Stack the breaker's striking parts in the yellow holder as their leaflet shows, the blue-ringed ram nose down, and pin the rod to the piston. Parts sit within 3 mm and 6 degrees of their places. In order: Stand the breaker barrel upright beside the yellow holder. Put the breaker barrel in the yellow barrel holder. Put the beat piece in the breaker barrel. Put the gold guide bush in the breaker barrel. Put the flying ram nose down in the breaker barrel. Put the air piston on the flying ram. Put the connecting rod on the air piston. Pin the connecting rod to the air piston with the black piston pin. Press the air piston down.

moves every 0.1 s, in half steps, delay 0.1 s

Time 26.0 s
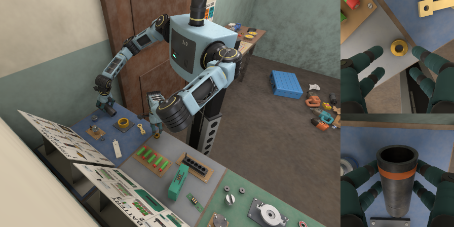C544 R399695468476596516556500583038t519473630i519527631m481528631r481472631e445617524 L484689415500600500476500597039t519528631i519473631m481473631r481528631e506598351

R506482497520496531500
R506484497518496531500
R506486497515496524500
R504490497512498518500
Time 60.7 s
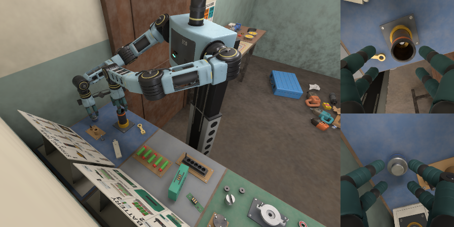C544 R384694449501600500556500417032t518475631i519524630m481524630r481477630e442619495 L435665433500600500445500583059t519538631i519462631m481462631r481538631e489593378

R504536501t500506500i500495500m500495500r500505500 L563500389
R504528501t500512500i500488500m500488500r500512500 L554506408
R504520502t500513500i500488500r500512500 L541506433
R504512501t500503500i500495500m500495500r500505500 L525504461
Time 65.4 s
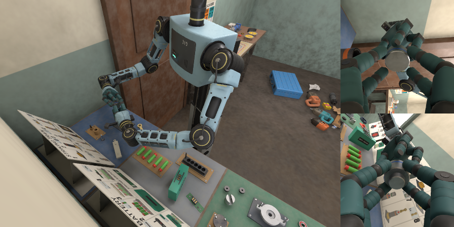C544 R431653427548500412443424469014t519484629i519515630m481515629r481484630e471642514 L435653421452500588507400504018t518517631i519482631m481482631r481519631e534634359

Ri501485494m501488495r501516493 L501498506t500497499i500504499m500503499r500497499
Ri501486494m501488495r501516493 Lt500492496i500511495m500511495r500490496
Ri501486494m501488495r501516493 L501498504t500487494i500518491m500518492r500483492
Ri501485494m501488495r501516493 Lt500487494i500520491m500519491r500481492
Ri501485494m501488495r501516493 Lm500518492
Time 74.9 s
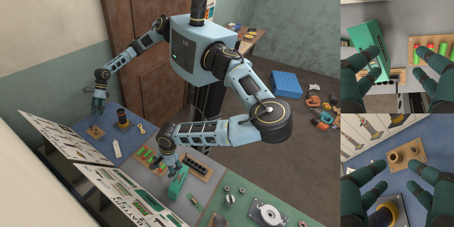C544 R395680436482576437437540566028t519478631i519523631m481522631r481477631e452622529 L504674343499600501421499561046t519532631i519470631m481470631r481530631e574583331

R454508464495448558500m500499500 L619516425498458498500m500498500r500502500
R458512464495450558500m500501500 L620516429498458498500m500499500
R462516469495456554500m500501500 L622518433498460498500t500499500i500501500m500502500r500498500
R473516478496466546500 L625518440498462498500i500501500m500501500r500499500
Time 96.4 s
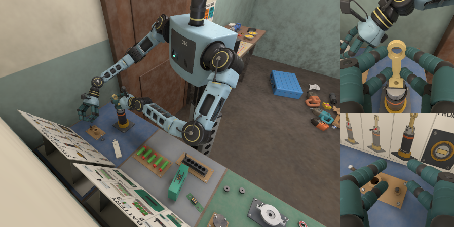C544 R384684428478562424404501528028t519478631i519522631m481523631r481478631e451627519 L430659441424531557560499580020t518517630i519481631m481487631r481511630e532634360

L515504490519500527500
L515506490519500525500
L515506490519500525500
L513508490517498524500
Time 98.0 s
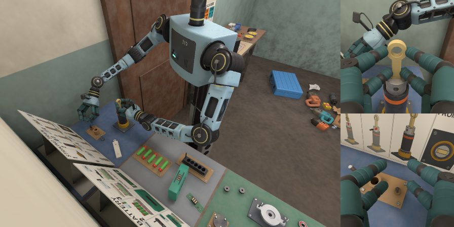C544 R384684428478561424404501528028t519478631i519522631m481523631r481478631e451627518 L434664438420498560560498580020t518518630i519481631m481487631r481511631e539639366

hold
L504498499
hold
L504498501
L504498501t500489497i500520492m500519491r500482491
Lt500496499i500507498m500507498r500494498
Lt500501500i500499500m500499500r500501500
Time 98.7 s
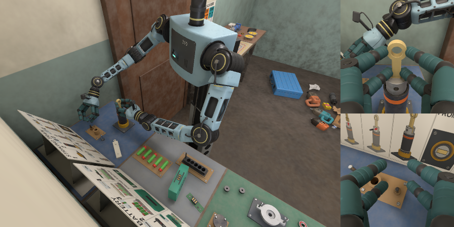C544 R384684428478561424404501528028t519478631i519522631m481523631r481478631e451627518 L434664438420498560560498580021t518518630i519481631m481487631r481511631e539639366

Lt500503500i500497500m500497500r500503500
Lt500505500i500495500m500495500r500505500
Lt500509500i500492500m500488499r500514499
Lt500506500i500495500m500490500r500512500
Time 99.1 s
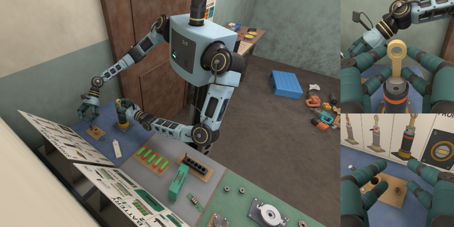C544 R384684428478562424404501528028t519478631i519522631m481523631r481478631e451627518 L434664438420498560560498580029t518522631i519477631m481483631r481515631e539639365

Lt500502500i500498500m500493500
Rt500501500m500499500 L504498499i500501500
R504506499r500501500 L515498492e504494486
R504514499 L527498481e512488473
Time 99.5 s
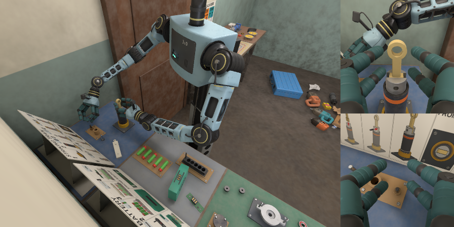C544 R384684428478561424404501528027t519478631i519522631m481522631r481478631e451627518 L434664438420498560560498580036t518526631i519473631m481474631r481526631e539639365

R504528499t500504499i500494499m500494499r500506499 L542498469e520480458
R504538499t500503500i500496500m500496500r500504500 L552496454e531474450
R504542499t500504499i500495499m500494499r500505499 L565486438
R504540499t500502501i500498501m500498501r500502501 L571476422
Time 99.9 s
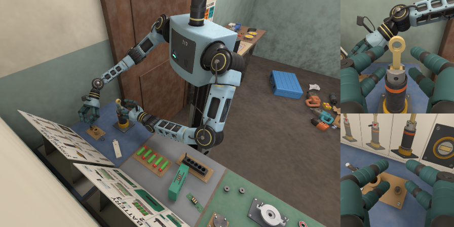C544 R384688427478561424404501528020t519482631i519518631m481518631r481482631e452629515 L441664432420499560560498580036t518526631i519474631m481474631r481526631e545635357

R504532499t500503500i500495499m500495499r500505499 L574468413
R502524500t500499500i500501500m500501500r500499500 L575462407498502502500
R502514500t500499500i500501500m500501500r500499500 L573460405
Rr500498501 L571458404
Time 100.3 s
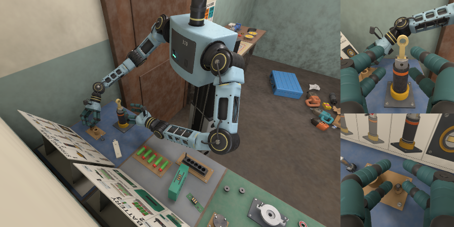C544 R385694427478561424404501528016t519483631i519516630m481516631r481484630e453631512 L453659418420500560560499580036t518526631i519474631m481474631r481526631e556625345

L566462408
L559470415
L547486434498502500500
L532500454
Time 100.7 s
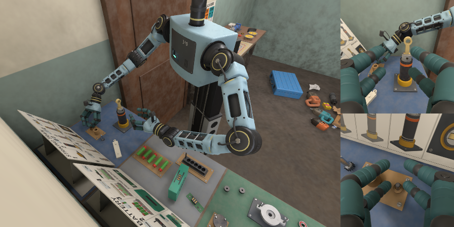C544 R385695427478561424404500528018t519482631i519517631m481517631r481483631e453631512 L463653402420500560560500580036t518526631i519474631m481474631r481526631e565612337

L517506476
L509504489500500502500
hold
hold
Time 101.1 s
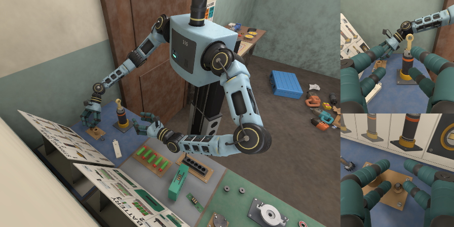C544 R385695427478562424404500528018t519482631i519517631m481517631r481483631e453631512 L466654398420501560560500580036t518526631i519474631m481474631r481526631e566610336

hold
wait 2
L499500504
L498500504
hold
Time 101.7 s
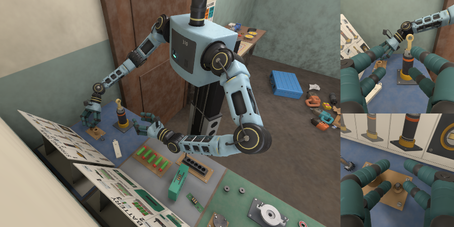C544 R385695427478562424404500528018t519482631i519517631m481517631r481483631e453631512 L466654398420500560560500580036t518526631i519474631m481474631r481526631e566610336

hold
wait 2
R500498502500502498500t500505500i500496500m500496500r500505500
R500498502500500500500
Rt500505500m500496500r500505500
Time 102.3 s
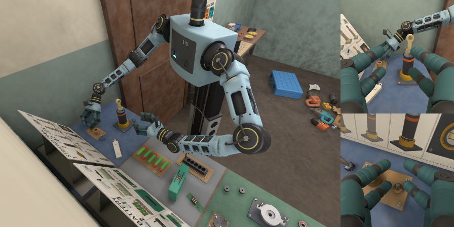C544 R384695427478562424404501528013t519486631i519515631m481514631r481486631e453631512 L466654398420500560560500580036t518526631i519474631m481474631r481526631e566610336

Rt500505500i500496500m500496500r500505500
Rt500505500i500496500m500496500r500505500
Rt500505500m500496500r500505500
Rt500505500i500496501m500501500r500501500
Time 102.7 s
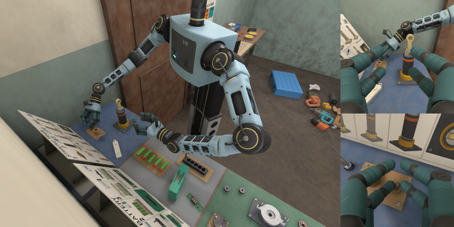C544 R384695427478562424404501528003t519492631i519511631m481511631r481490632e453631512 L466654398420500560560500580036t518526631i519474631m481474631r481526631e566610336

Rt500504500i500496500m500501500
Ri500496500r500500499
Rt500501499i500498499m500496499r500504498
Rt500506497i500490496m500488496r500513495
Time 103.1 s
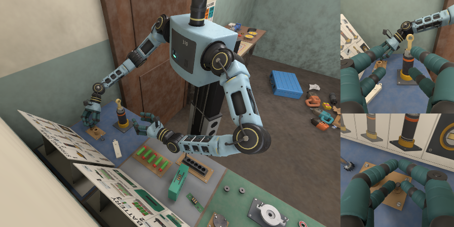C544 R384695427478562424404501528000t519494631i519508631m481512631r481490631e453631512 L466654398420500560560500580036t518526631i519474631m481474631r481526631e566610336

Rt500509495i500487493m500485493r500516493
Rt500503499i500496498m500495498r500506498
hold
Rt500501499i500497498
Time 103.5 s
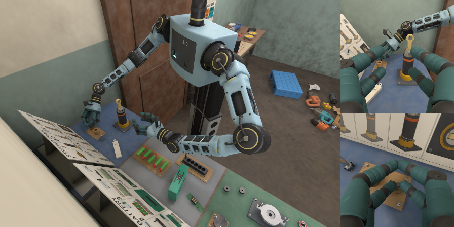C544 R384695427478562424404501528000t519495631i519508631m481512631r481492631e453631512 L466654398420500560560500580036t518526631i519474631m481474631r481526631e566610336

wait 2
R504498501i500497499
R506498501
hold
R504500501
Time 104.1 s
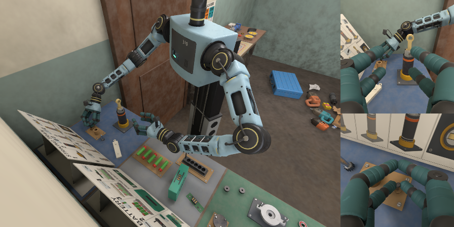C544 R385694427478562424404501528000t519495630i519508630m481512631r481491631e453631512 L466654398420500560560500580036t518526631i519474631m481474631r481526631e566610336

hold
hold
hold
hold
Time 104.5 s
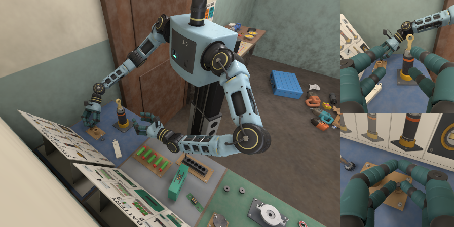C544 R385695427478562424404500528000t519495630i519508630m481512631r481491631e453631512 L466654398420500560560500580036t518526631i519474631m481474631r481526631e566610336

R502482502
R502464502
R503448504500500498500
R509444507499504492500
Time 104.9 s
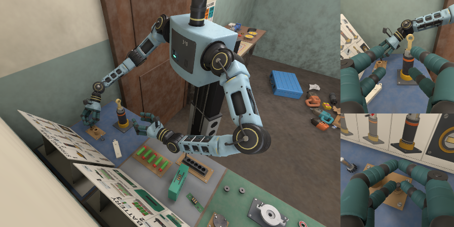C544 R385690427478562424404501528000t519495630i519508630m481512631r481491631e452629515 L466654398420500560560500580036t518526631i519474631m481474631r481526631e566610336

R520446517499510476500t500503500i500496499
R533452526499518458500
R540462533502524442500
R543470538503530432500i500496498
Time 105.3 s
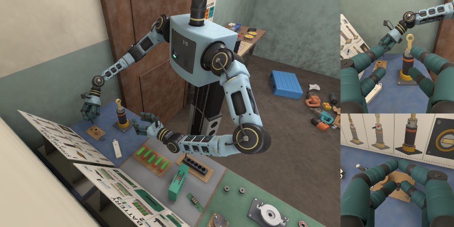C544 R389682431484566426409519536000t519495631i519508631m481512631r481491631e451625523 L466654398420500560560500580036t518526631i519474631m481474631r481526631e566610336

R542478536505532428500t500502499
R538482533508534426500
R536486531512536427500
R533486528513538429500
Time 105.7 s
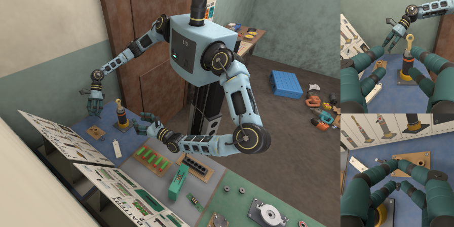C544 R396679436498572431432550554000t519495631i519508631m481512631r481491631e450621527 L466654398420500560560500580036t518526631i519474631m481474631r481526631e566610336

R533488526517538430500
R531492526519540432500
R531492526523540432500
R529494526525540435500t500501499
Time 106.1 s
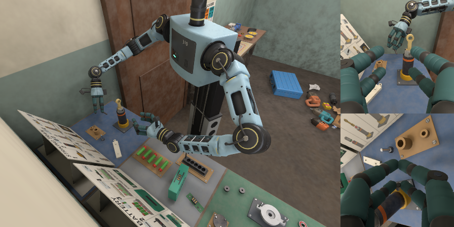C544 R401678441513577437470563571000t519495631i519508631m481512631r481491631e448619528 L466654398420500560560500580036t518526631i519474631m481474631r481526631e566610336

R529494524529540435500
R529496524530542437500
R531498524534542440500i500497499
R531498526536542440500
